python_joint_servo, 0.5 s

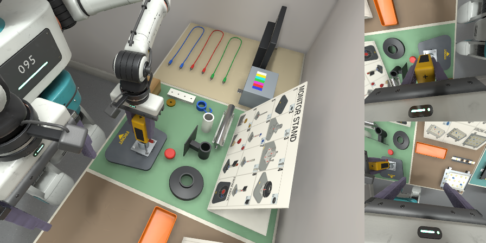R joints 131 45 -98 104 -56 103 -119, 380 -200 358, 0 0 -100, 0 -100 0, 128. L joints 107 24 -101 109 104 -81 -10, 389 55 168, 0 0 -100, -100 4 0, 42. Torso joints 361. Base. Camera 607 -271 770, -16 55 -82, 94 33 4
right.servo_j([2.292, 0.785, -1.706, 1.822, -0.979, 1.806, -2.068])
right.gripper.move(0.128)
left.servo_j([1.871, 0.414, -1.762, 1.894, 1.814, -1.422, -0.171])
left.gripper.move(0.042)
torso.move(0.361)
base.move(0.000, 0.000, 0.000)

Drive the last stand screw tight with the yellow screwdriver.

right.servo_j([2.292, 0.787, -1.707, 1.825, -0.980, 1.804, -2.067])
left.servo_j([1.902, 0.422, -1.727, 1.948, 1.848, -1.447, -0.126])
left.gripper.move(0.032)
